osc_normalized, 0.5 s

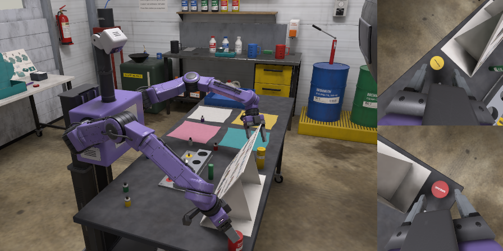R 704 -316 92, 37 34 -87, 68 -73 0, 71. L 684 280 138, 32 -44 -84, -81 -59 0, 63. Base. Camera 893 -1098 817, -35 85 -40, 93 37 -2

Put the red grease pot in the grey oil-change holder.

[0.079, 0.075, -0.181, 0.000, 0.000, 0.000, -0.49, 0.110, -0.077, -0.232, 0.000, 0.000, 0.000, -0.30, 0.000, 0.000, 0.000]
